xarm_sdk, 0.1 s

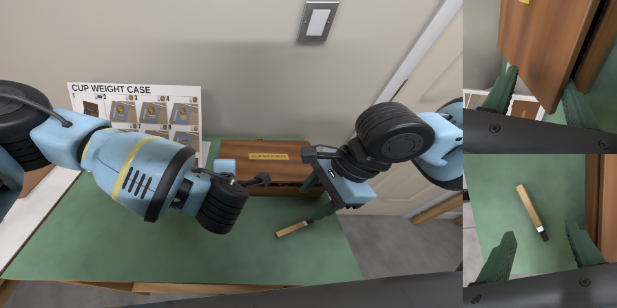R 356 -209 126, -2 23 -97, 100 4 -1, 58. L 475 -16 101, 77 -7 -64, -64 6 -77, 51. Base. Camera 187 -7 485, 68 -6 -73, -8 -100 0
right.set_servo_cartesian([356.5, -208.5, 125.9, -179.5, -13.2, 92.1])
right.set_gripper_position(451)
left.set_servo_cartesian([474.9, -16.3, 100.7, -129.6, -0.2, -95.3])
left.set_gripper_position(393)
base.move(0.0, 0.0, 0.0)

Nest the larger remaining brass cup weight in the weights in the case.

right.set_servo_cartesian([385.7, -201.8, 140.9, -179.0, -12.7, 80.0])
left.set_servo_cartesian([475.3, -16.4, 100.2, -129.7, -0.3, -95.2])
left.set_gripper_position(390)
base.move(-0.1, 0.1, 0.0)
